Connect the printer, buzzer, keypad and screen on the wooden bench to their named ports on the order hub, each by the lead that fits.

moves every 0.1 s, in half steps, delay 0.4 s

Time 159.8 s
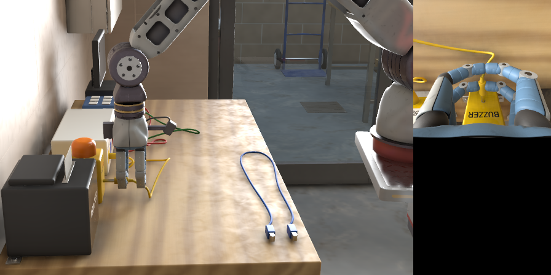C519 R464624542502600500507500400000t518501630i518511629m482511629r482489629e531497555

R488500500
R482498498
R480500498
R480498498
R476498498
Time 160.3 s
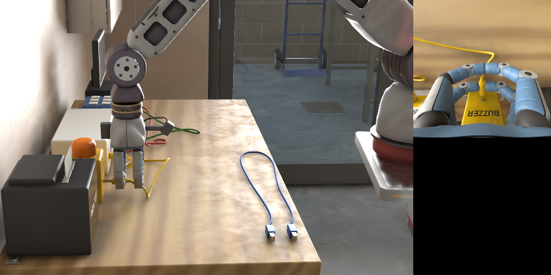C519 R463624542502600500507500400000t518501630i518511629m482511629r482489629e531498555

R472498499
R476500498
R480498498
R482498500
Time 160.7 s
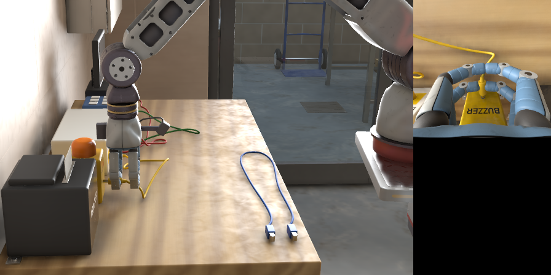C519 R461624542502600501507500400000t518501630i518511629m482511629r482489629e529499555

R482498500
hold
hold
R490498500
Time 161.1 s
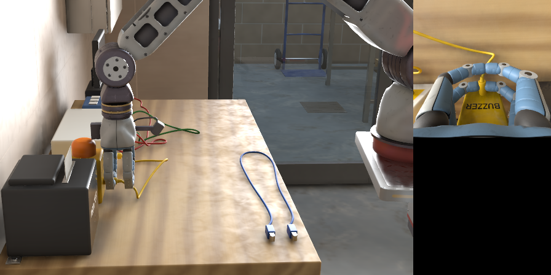C519 R458624542502600501507500400000t518501630i518511629m482511629r482489629e528501555

R498498500
R500500500
R502500502
R502500502500500500500
hold
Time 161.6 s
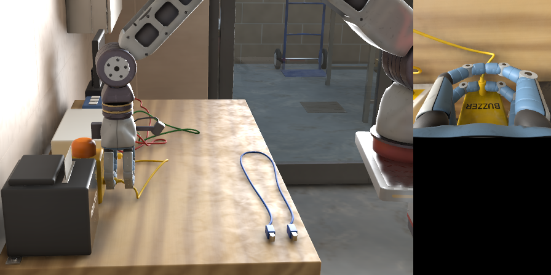C519 R458624542501600500507500400000t518501630i518511629m482511629r482489629e528501555

R500500500
Ri500471476
Rt500510488i500479484m500476483r500524483
Rt500492498i500497496m500496496r500504496
Rt500478502i500511501m500511501r500489501
Rt500476503i500515503m500513501r500487501
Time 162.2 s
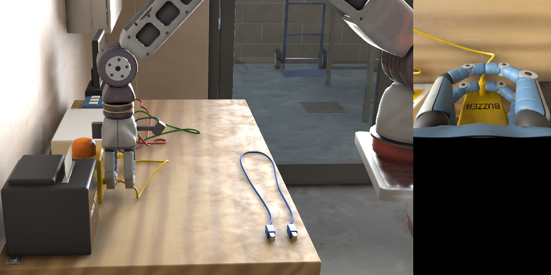C519 R458624542501600500507500400000t518501630i518511629m482511629r482489630e529500555

Rm500514502r500486501
R498500500t500494500m500506501r500493500
Ri500502500r500499500
Rm500499500
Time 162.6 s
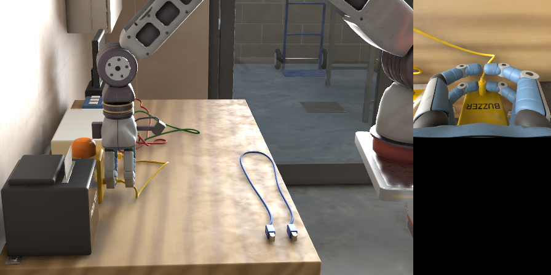C519 R458624542501600500507500400003t518492629i518511627m482514629r482487629e529500555

hold
hold
hold
R504480500
R510460502
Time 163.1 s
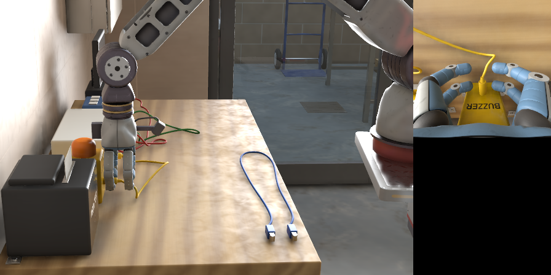C519 R458624542501600500507500400032t518476631i518524630m482524631r482476631e529500555

R528448501
R546450503
R558462505
R562480505
R554490503
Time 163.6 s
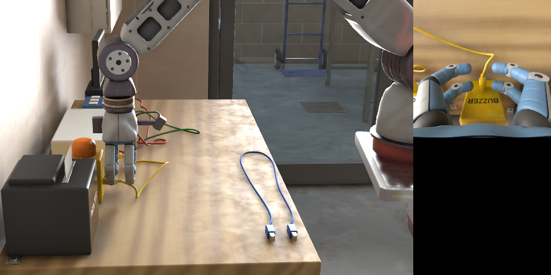C519 R459621542501600500507500400032t518476631i518524630m482524631r482476631e531497556

R538494503
R520498502
hold
hold
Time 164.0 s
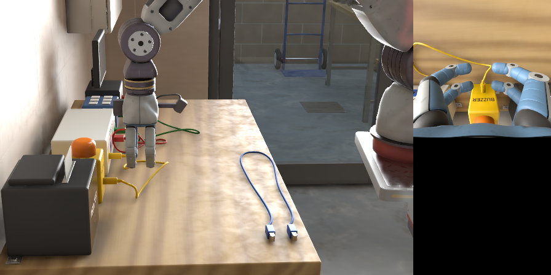C519 R469613543501600500507500400032t518476631i518524630m482524631r482476631e540487557

hold
Rt500498501i500502502m500502502r500498502
Rt500488510i500512511m500512511r500488511
Rt500472516i500531517m500530517r500470517
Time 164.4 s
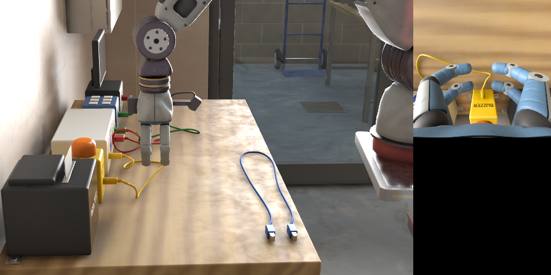C519 R476611543501600500507500400032t518476631i518524630m482524631r482476631e543484557

Rt501462514i500538514m500537514r500462514
Rt501468506i500532506m500532506r500468506
Rt500478499i500521499m500522499r500478499
Rt500489498m500511498
Ri500505499
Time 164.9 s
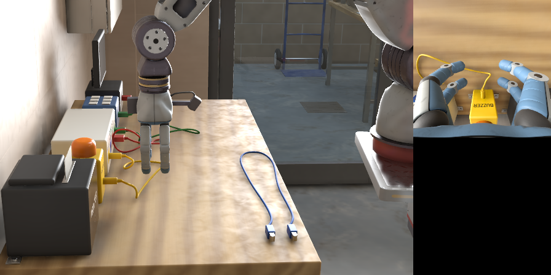C519 R476611543501600500507500400074t518456645i518545645m482545646r482455645e543484557

hold
R506500498500498500500t500508500i500496500m500497500r500503500
R520500490500494500500t500512500i500491500m500493500r500507500
R534498483500488500500t500512500i500489500m500491500r500510500
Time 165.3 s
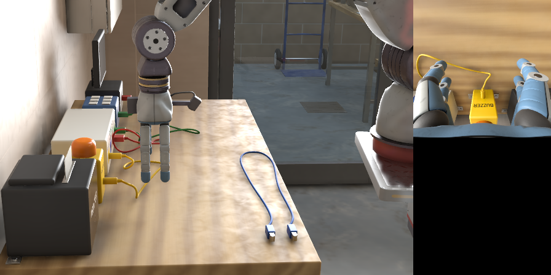C519 R476611543501600500507500400126t518427647i518572647m482573647r482427647e543484557

R546498477500480500500t500508500i500490500m500490500r500510500
R549500475500476500500t500506500i500490500m500490500r500510500
R549500475500472500500t500504500i500490500m500490500r500510500
R548500477500472500500t500504500i500489500m500490500r500511500
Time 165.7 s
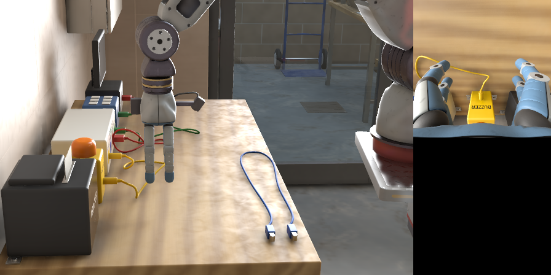C519 R478611542501600500509500400119t518434647i518569647m482570647r482430647e544483557

R548500477500470500500t500505500i500489500m500490500r500511500
R546500479500470500500t500506500i500489500m500490500r500511500
R544500479500470500500t500507500i500489500m500489500r500511500
R540498479500468500500t500508500i500488500m500489500r500511500
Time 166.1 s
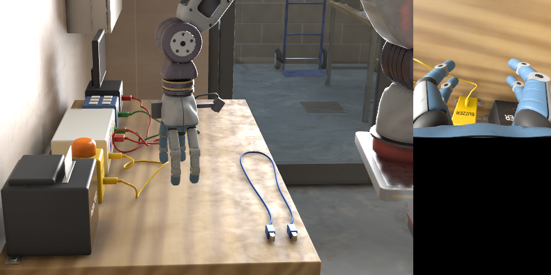C519 R487611537501600501525500403097t518443647i518556647m482557647r482443647e550479554

R540500479500468498500t500508500i500488500m500489500r500511500
R540500481500468498500t500508500i500488500m500489500r500511500
R538500479500468500500t500508500i500489500m500489500r500512500
R538500479500468500500t500509500i500495500m500489500r500506500
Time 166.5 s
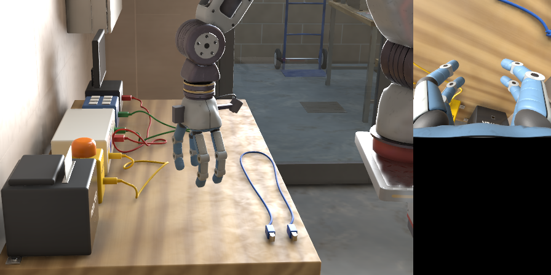C519 R497611532500600501546501411076t518450647i518543647m482545647r482456647e555476552

R538500477500468500500t500510500i500495500m500494500r500506500
R538498477500470500500t500511500m500495500r500504500
R536498477500468500500t500502499i500497499m500497499r500503499
R534500477498468500500t500511497i500484495m500483495r500518495
